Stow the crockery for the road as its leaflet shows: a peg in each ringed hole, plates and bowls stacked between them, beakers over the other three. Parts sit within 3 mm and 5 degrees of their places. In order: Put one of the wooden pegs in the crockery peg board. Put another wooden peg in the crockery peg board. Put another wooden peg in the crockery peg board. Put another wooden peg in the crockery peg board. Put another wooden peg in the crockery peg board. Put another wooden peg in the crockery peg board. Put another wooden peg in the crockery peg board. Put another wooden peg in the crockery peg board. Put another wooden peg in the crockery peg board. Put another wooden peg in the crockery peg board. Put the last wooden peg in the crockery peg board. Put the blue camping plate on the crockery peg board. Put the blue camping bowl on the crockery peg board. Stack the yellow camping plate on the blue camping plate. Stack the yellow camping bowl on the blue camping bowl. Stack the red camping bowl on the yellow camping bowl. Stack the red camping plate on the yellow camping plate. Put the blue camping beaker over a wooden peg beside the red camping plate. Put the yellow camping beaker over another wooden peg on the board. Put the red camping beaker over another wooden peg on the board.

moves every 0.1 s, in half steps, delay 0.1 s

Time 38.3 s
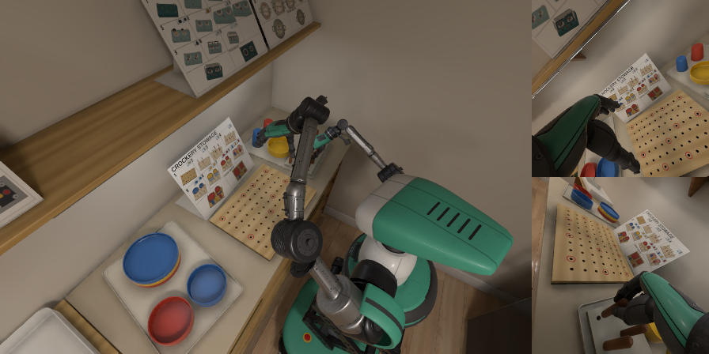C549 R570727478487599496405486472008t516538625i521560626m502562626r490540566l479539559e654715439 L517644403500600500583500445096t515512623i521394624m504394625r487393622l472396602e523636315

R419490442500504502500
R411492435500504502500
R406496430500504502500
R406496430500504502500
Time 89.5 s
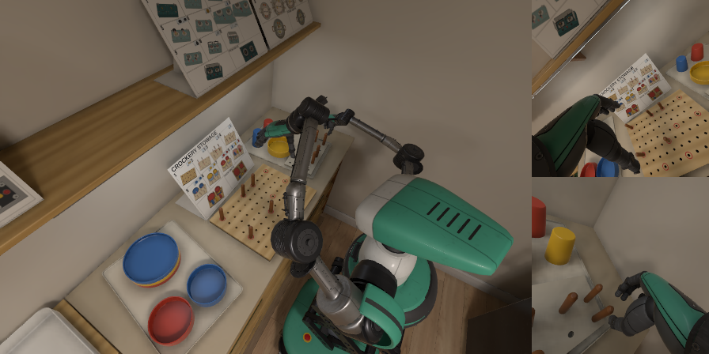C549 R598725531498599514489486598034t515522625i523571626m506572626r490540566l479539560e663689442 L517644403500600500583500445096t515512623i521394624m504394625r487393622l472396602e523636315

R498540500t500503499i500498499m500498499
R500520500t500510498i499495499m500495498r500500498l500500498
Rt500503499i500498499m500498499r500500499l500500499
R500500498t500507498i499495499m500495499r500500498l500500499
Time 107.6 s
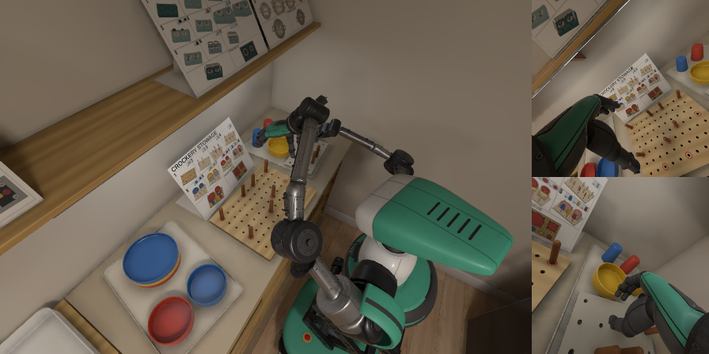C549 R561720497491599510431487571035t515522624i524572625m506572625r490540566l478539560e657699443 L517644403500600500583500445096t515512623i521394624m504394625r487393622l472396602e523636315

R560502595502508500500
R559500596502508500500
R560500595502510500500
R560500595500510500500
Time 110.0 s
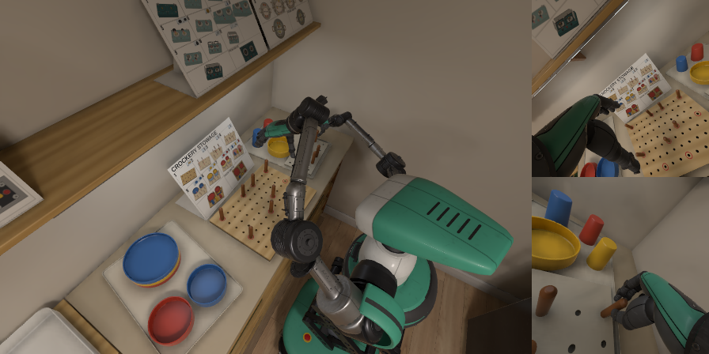C549 R586734537492599512441486580012t516534625i522562625m504560625r490540566l479539560e650704444 L517644403500600500583500445096t515512623i521394624m504394625r487393622l472396602e523636315

Rt500513497m500492497
Rt500516496m500492497
Rt499517495i500495499m500492496
Rt498518494
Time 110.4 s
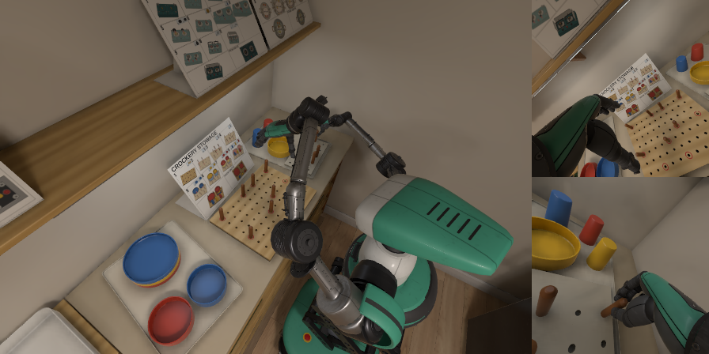C549 R586734537492599511441486580009t516537625i521563627m503559625r490540566l479539560e650704444 L517644403500600500583500445096t515512623i521394624m504394625r487393622l472396602e523636315

Rt498518494
hold
hold
R498484500
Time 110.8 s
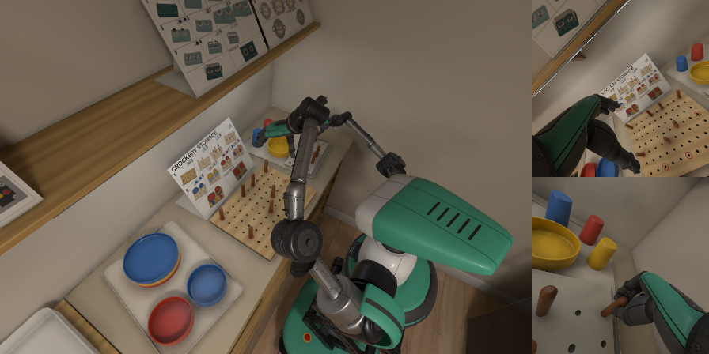C549 R586734537492599511441486580008t516539625i522564627m502559625r490540566l479539560e650704444 L517644403500600500583500445096t515512623i521394624m504394625r487393622l472396602e523636315

R498470500
R500458500
R497456497
R477464478500496500500
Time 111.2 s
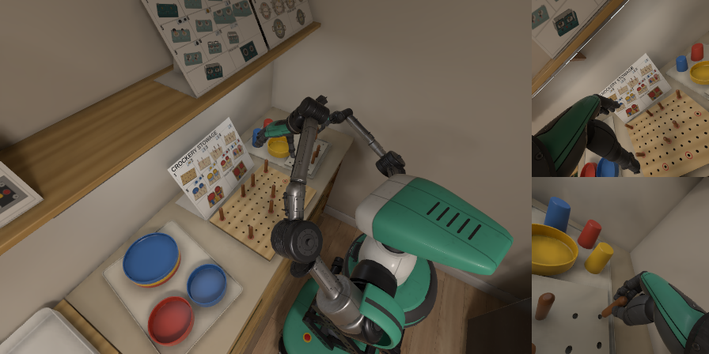C549 R586728537492599511441486580008t516539625i522564627m502559625r490540566l479539560e650702445 L517644404500600500583500445096t515512623i521394624m504394625r487393622l472396602e523636315

R453474456500494500500
R435480437500492500500
R427484429500490500500
R421484426500488500500e494502501
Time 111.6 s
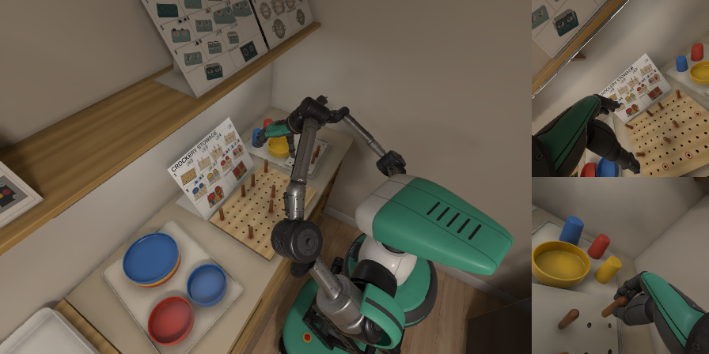C549 R575722527491599511438486577008t516539625i522564627m502559625r490540566l479539560e650702445 L517644404500600500583500445096t515512623i521394624m504394625r487393622l472396602e523636315

R422484424500488502500
R426484423500488502500
R431486418498488500500
R437482413500488500500
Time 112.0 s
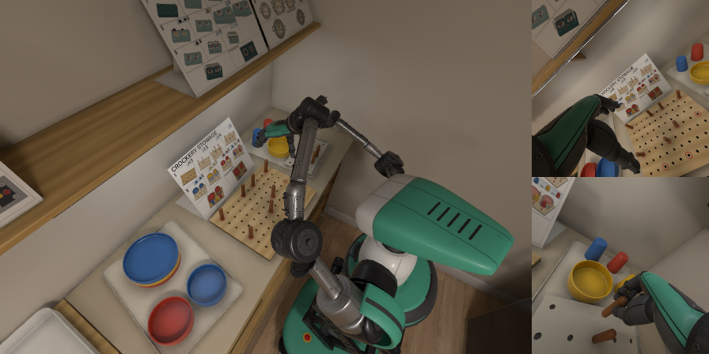C549 R560720511490599511432485572008t516539625i522564627m502559625r490540566l479539560e648703445 L517644403500600500583500445096t515512623i521394624m504394625r487393622l472396602e523636315

R441482410500486502500
R451484406500486502500
R457482403500488500500
R465484399500488500500
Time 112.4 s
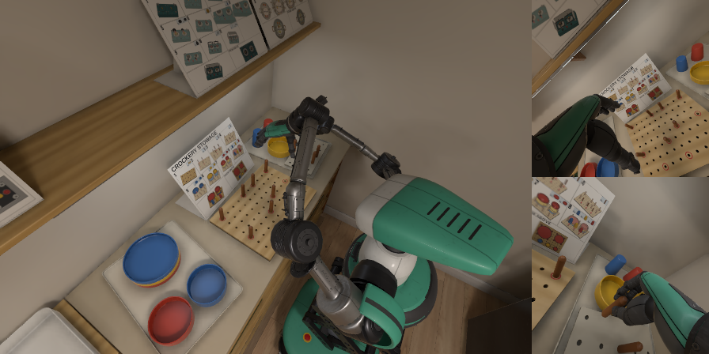C549 R548716492489599511426484565008t516539625i522564627m502559625r490540566l479539560e645705445 L517644403500600500583500445096t515512623i521394624m504394625r487393622l472396602e523636315

R469484398498486500500
R471486396498486500500
R471494398500488500500
R472526413500492500500
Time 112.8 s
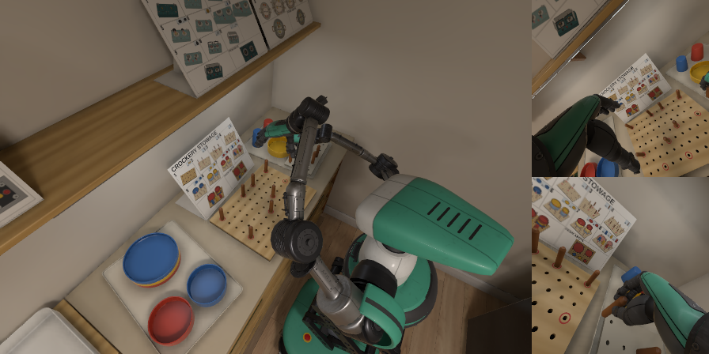C549 R541713470488599510420484558008t516539625i522564627m502559625r490540566l479539560e643707445 L517644403500600500583500445096t515512623i521394624m504394625r487393622l472396602e523636315

R475558434498494501500
R481574458
R487568476
R495542488
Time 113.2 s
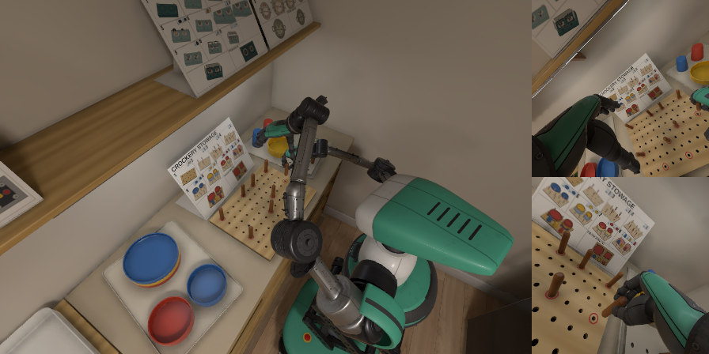C549 R537725458487599508418484555008t516539625i522564627m502559625r490540566l479539560e642712443 L517644403500600500583500445096t515512623i521394624m504394625r487393622l472396602e523636315

hold
hold
hold
R504502501495500503500
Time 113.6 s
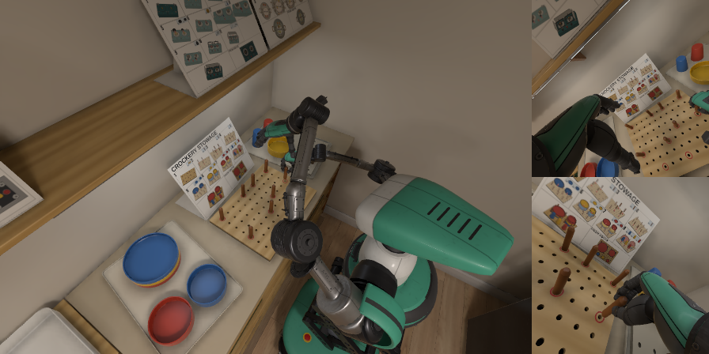C549 R536729457487599508418484555008t516539625i522564627m502559625r490540566l479539560e643713442 L517644403500600500583500445096t515512623i521394624m504394625r487393622l472396602e523636315

R508504500491500504500e518492500
R506506499e516490502
R502508499496500501500
R500510500
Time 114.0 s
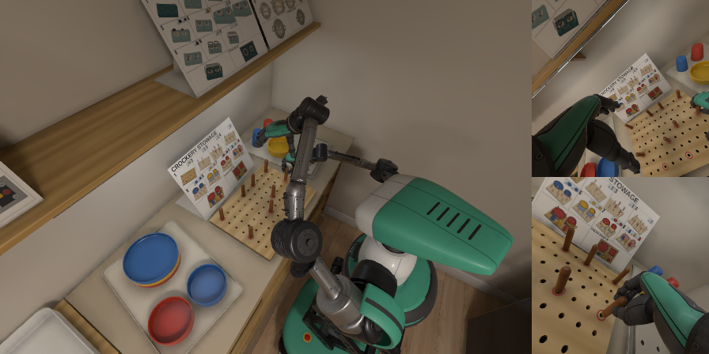C549 R537730457485599504418485556008t516539625i522564627m502559625r490540566l479539560e645712442 L517644404500600500583500445096t515512623i521394624m504394625r487393622l472396602e523636315

R500514500
R500516500
R500514500
R500508500
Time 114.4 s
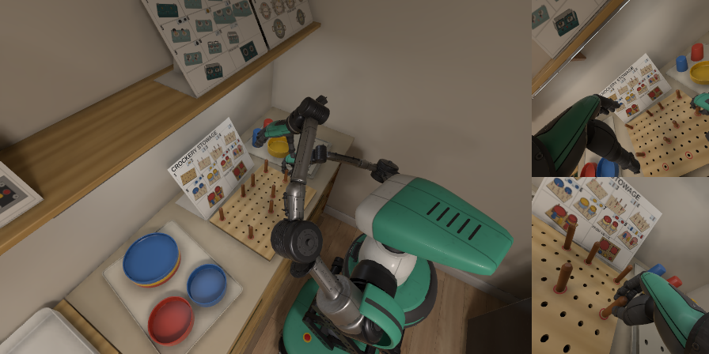C549 R537733457485599503418486556008t516539625i522564627m502559625r490540566l479539560e646712442 L517644403500600500583500445096t515512623i521394624m504394625r487393622l472396602e523636315

hold
hold
Rt498504498i499494498m501494497
R500498500t499501499i500498499m500498499
Rt500500499i500501500m500501500
